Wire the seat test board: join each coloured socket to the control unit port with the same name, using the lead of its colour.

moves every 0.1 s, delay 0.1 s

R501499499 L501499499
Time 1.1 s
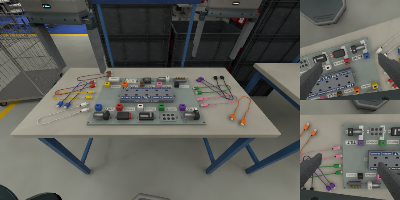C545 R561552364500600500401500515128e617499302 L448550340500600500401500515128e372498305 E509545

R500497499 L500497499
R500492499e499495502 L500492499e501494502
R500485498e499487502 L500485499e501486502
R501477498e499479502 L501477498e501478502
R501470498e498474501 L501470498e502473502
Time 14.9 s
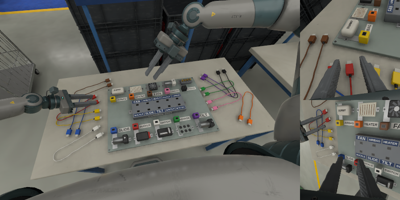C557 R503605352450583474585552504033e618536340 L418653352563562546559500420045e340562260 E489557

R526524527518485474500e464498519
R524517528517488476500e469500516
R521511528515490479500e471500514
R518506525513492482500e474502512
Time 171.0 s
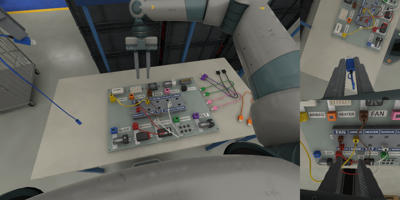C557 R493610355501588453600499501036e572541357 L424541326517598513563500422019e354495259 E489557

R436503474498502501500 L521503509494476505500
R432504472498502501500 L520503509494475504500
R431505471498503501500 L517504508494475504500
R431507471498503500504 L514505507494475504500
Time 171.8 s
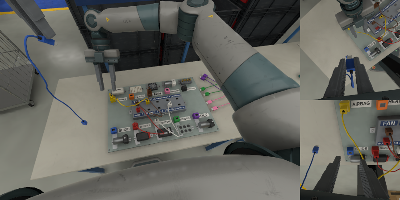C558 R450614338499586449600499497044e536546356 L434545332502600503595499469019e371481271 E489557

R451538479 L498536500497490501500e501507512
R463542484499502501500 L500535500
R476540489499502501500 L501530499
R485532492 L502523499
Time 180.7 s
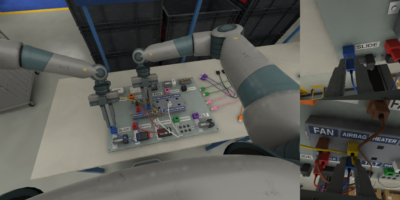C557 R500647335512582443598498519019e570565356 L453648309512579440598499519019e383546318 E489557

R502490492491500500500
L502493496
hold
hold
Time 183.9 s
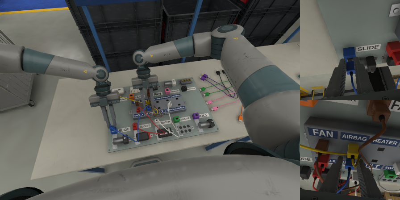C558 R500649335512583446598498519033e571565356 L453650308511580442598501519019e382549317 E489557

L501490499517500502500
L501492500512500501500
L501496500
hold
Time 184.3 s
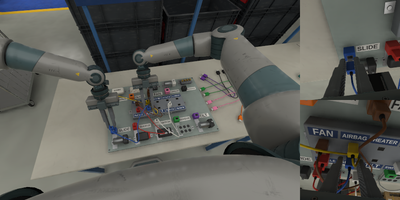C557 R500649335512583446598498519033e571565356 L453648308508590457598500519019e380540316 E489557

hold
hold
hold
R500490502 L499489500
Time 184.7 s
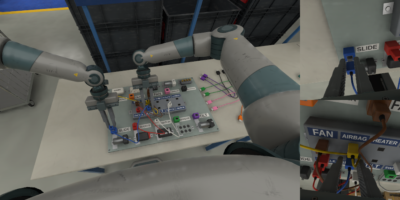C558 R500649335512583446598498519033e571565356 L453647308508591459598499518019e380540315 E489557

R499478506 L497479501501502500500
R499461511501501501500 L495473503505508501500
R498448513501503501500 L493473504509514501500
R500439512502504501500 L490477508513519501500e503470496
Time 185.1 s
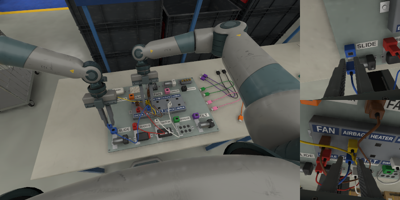C558 R499642337512584446598498518033e571562356 L452642309507592461599499514019e379536314 E489557

R502435510503505501500 L488480511514521501500
R506434507503506501500 L485485513515522500500
R512435507503507501500 L483488515515522500500
R524445509503507501500 L481491516515522498500
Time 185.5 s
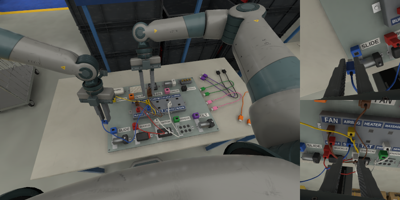C558 R500622341508585449599499513033e576550357 L448636313499597475600499492019e379527312 E489557

R537458514504507501500 L481493517515522498500
R546476516503506501500 L481494517515522496500e472506477
R548489517503505501500 L482495518515522496500e467513474
R541498514502504500500 L481496518514522495500e464514470
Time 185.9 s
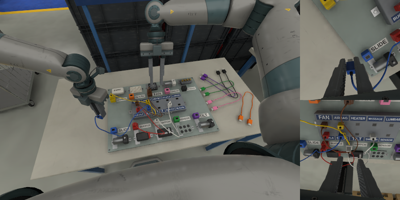C558 R511609345503588452600500505033e588541354 L442633318498600491595499468019e373524307 E489557

R531501511502503500500 L480497518514522494500e465511467
R519501506 L480497517513522493500e465508464
L479497516513522492500e465510460
R504500500 L479496515513522491500e461520453
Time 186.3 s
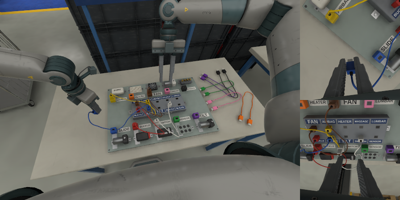C558 R520609349500588453600500502033e599541350 L436633324505600506584499446019e362527297 E489557

L479495513512522490500e460525448
L484494505512522490500
L490493496511522489500
L498495486510522489500
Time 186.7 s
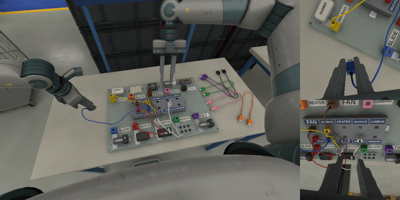C558 R521610349501588453600500502033e600541350 L430632328518597516568499427019e350534281 E489557

L505499481510522488500
L508506479509522487500
L509513481508522487500e486528466
L507519485507522486500e489529471
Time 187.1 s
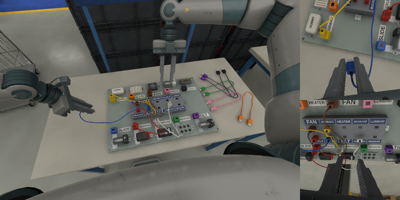C557 R521610349501589453600500502033e600541350 L431632323535592519549500413019e342540267 E489557

L505523490506522486500
L503525493505522486500
L501526496504522486500
L501526497504522486500
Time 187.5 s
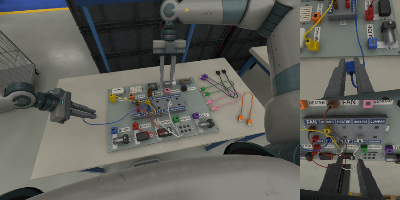C557 R521610349501589453600500502033e600541350 L432639320553584514526499404019e339548259 E489557

L500526498503522485500
L500526499502522485500
L500526499502521485500
L501524499501520486500
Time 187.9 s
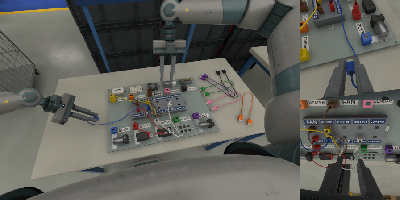C557 R521610349501589454600500502033e600541350 L432648319567574501503499400019e339556259 E489557

L502523499501517488500
L502523499500512491500
L501523500
L501517499
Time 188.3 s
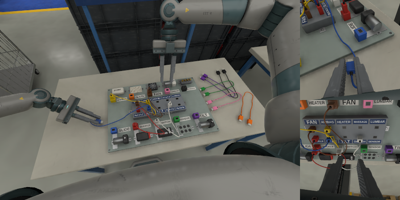C558 R521610349501589453600500502033e600541350 L432656319575565488485500401019e342566265 E489557

hold
L501503499
hold
hold
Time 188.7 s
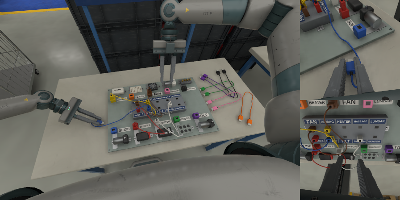C557 R521610349501589454600500502033e600541350 L432659319576564488484500401019e343569266 E489557

hold
hold
L501502499500500501526
hold
hold
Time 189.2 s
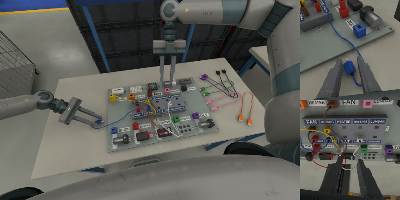C557 R521610349501588453600500502033e600541350 L432659319576564487484500401044e343570266 E489557

hold
L500493499
L500483499
L501477499e497486499
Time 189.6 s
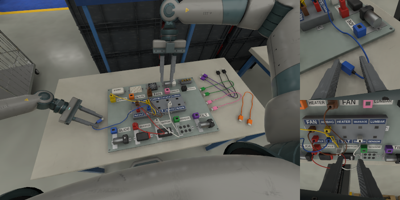C557 R521610349501588453600500502033e600541350 L432659319576564487484500401045e344569266 E489557

L501476499
L501481499
hold
hold
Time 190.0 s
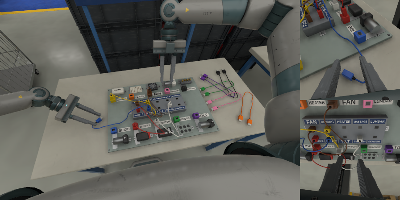C557 R521610349501588453600500502033e600541350 L432653319575564488484500401045e342565265 E489557

hold
hold
hold
L500500500500494501484
L500500501500487503500
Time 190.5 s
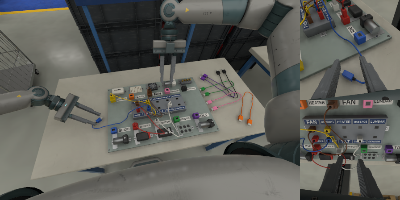C557 R521610349501588453600500502033e600541350 L432652319576564488484500401045e342565265 E489557

L499501501499482504500
L498501501499479504500
L498502501499479504500
L498502502499478504500
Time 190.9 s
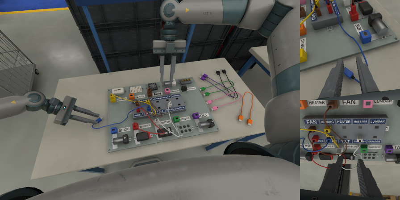C557 R521610349501588453600500502033e600541350 L431652320574567501503498400029e340563260 E489557

L498502502499478504500
L499502502499478504500
L499501501499479504500
L499501501499479504500e498492494
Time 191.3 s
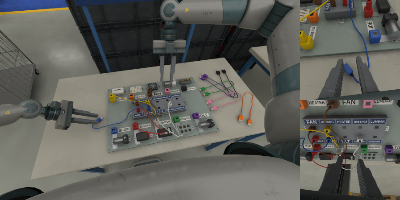C557 R521610349501588453600500502033e600541350 L430653320569570515524498403029e338560254 E489557

L499501501499480503500
L499501501499480503500e498502491
L500500501499480503500
L500501501499480503500e499520483
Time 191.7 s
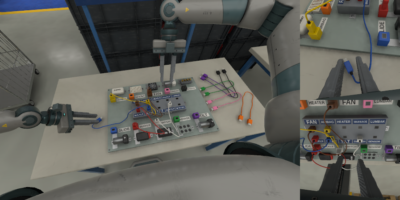C557 R521609349501588453600500502033e600541350 L429654321560574530547498412029e337558252 E489557

L499501502499479503500
L497502503499478504500
L497504503500482503500
L498509503
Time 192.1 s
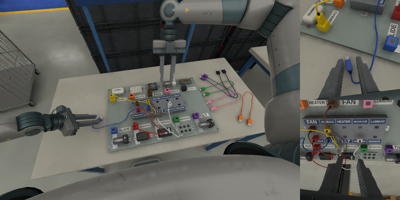C557 R521610349501588453600500502033e600541350 L429655321551576540563498422029e337564246 E489557

L499513502
L500516500
L501514499
L501510499
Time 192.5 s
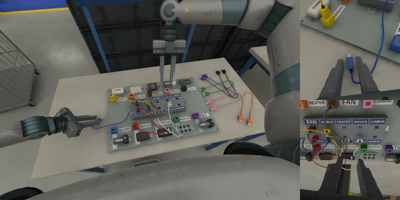C557 R521610349501588453600500502033e600541350 L428659322546577545570500429029e338569245 E489557

hold
hold
hold
L501500499500500500471
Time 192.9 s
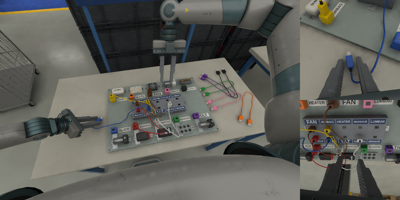C557 R521610349501589453600500502033e600541350 L428662322546577545570500429029e338571246 E489557

hold
hold
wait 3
L502489499500499501500
L502480498499498501500
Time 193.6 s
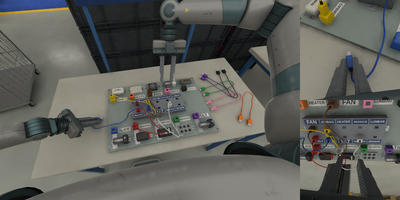C557 R521610349501588453600500502033e600541350 L428662322546577545570500429014e338571246 E489557

L503475499497492504500
L502478499494486506500
L503481499491481507500e505504523
L502483499490479508500
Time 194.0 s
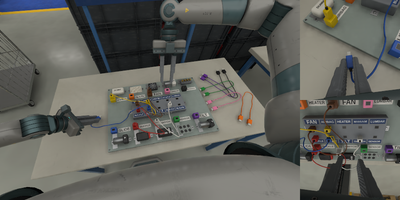C557 R521610349501589453600500502033e600541350 L429655322539580545576500435014e338570246 E489557

L502483500489478508500
L502483499488477507500
L502483499488477506500
L502483498487477506500
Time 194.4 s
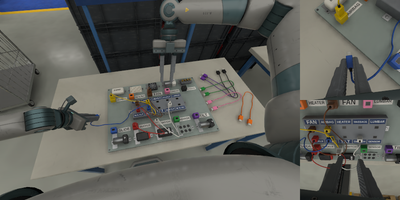C557 R521610349501588453600500502033e600541350 L429650322522588542590499456014e340571255 E489557

L502483498487478505500
L503483497487478505500e517495547
L503483497487478503500
L504484497486478503500
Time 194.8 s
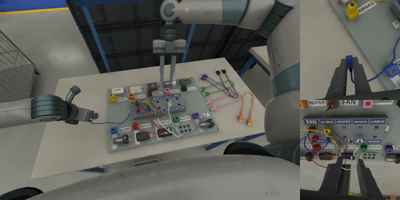C557 R521610349501589453600500502033e600541350 L430645321508594533598499479014e345572269 E489557

L504484497486478502500
L505485496486478501500
L506485495486478500500
L507486495486478499500
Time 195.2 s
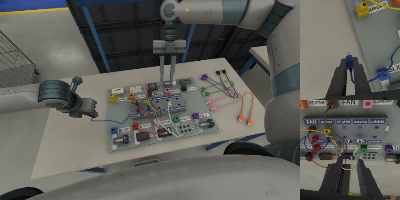C558 R521610349501588453600500502033e600541350 L431640321500598519600500503014e350569281 E489557

L508486494487478498500
L509487494487477497500e510493517
L510488493487477496500
L511489492487478495500
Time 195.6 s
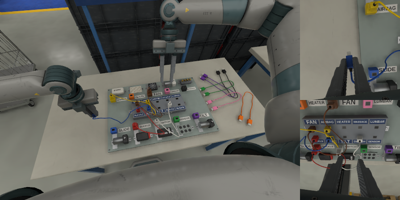C558 R521610349501588453600500502033e600541350 L433636319499600504596500528014e354568287 E489557

L512491492487478495500
L512491492488478494500
L513493491488478493500
L513494491489478492500
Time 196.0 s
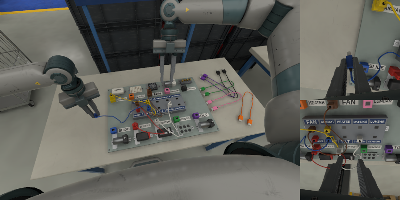C558 R521610349501588453600500502033e600541350 L437633317506599491587500550014e355567289 E489557

L513495491489478492500
L513495491489477491500
L513496491490477490500
L514496491491477489500
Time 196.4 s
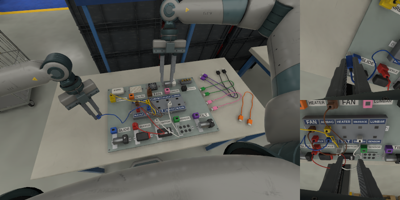C558 R521610349501588453600500502033e600541350 L441632314518597481572500570014e354568287 E489557

L514498490492478489500
L514498490492478489500
L514499490493478488500e489506476
L514499490494478488500
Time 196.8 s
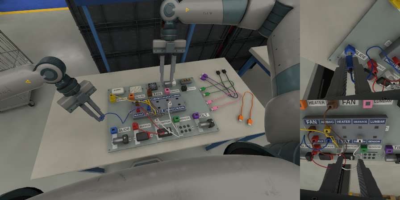C558 R521610349501588453600500502033e600541350 L445632312534592479553500585014e351571281 E489557

L514500491494478487500
L514502491495478487500
L513505491496477487500
L512507492497477487500
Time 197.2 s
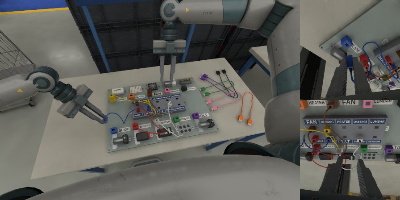C557 R521610349501588453600500502033e600541350 L449632309551585484531500595014e347573272 E489557

L510509493498477486500
L508511494498478486500
L506513495499478486500
L504514496500478486500
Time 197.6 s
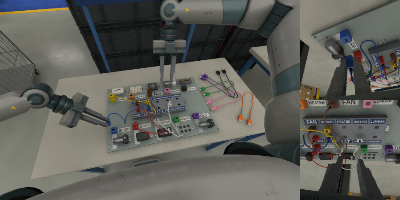C557 R521610349501588453600500502033e600541350 L452635307565576496506500600014e342576259 E489557

L503515497501480488500
L503515497502482490500
L503518498501488493500
L502520498
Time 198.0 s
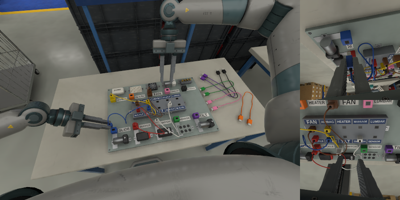C557 R521610349501589453600500502033e600541350 L453640306574567511485500599014e340578247 E489557

L501516499
L501510499
hold
hold
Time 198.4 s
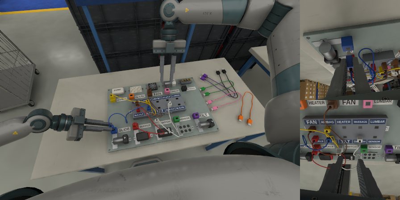C557 R521610349501588453600500502033e600541350 L453645306575565514481501598014e340580244 E489557

hold
hold
L501502499
L501505499
L501509499
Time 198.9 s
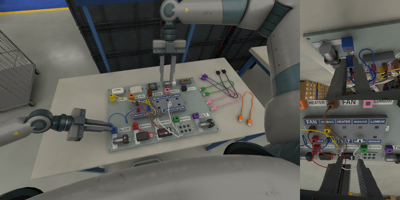C557 R521610349501588453600500502033e600541350 L453646306575565514481500598014e340580244 E489557

L501511499
L501516499
L501518499e503507505
L501517499
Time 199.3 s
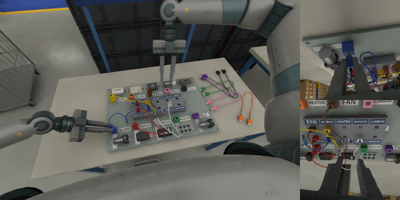C557 R521610350501589453600500502033e600541350 L454649306575564514481500598014e341582244 E489557

L501513499
L501505499
L501498499
L501497499
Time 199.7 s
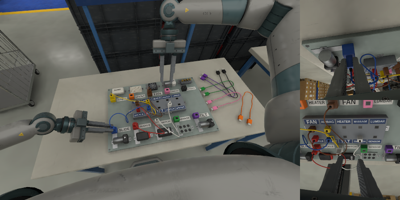C557 R521610350501589453600500502033e599541351 L453651307576563514481500598014e341582245 E489557

hold
hold
hold
L501497499500500500519
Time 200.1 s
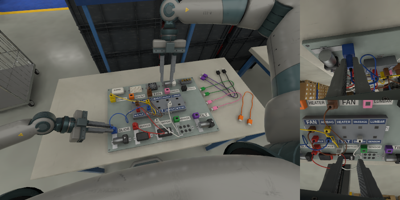C557 R521609349501588453600500502033e600541350 L454650306575565514481500598014e341581244 E489557

hold
hold
hold
L498494499
L493484498
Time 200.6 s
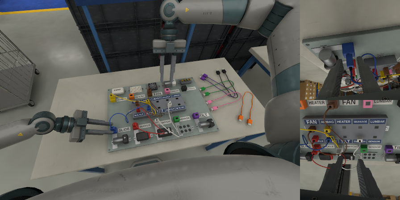C557 R521609349501589453600500502033e600541350 L454650306575565514481500598033e341581245 E489557

L487473497500503501500
L484464496500508502500
L485460497500514504500
L489460498500520505500
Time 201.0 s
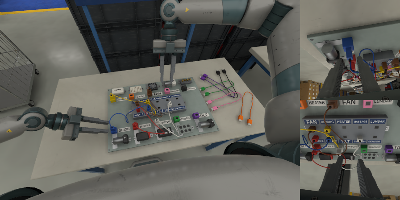C557 R521609349501589453600500502033e600541350 L449642306574566511485500599033e339577243 E489557

L492463499500524506500
L495464501500526507500
L498465501500526507500
L499464502501526507500
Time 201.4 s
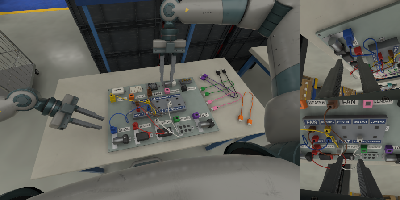C557 R521610349501588453600500502033e600541350 L447630306570571493510500599033e339573249 E489557

L500465502501526507500
L501465503502526507500e515488552
L501466506503527506500e518489553
L502467510503527506500e521488555
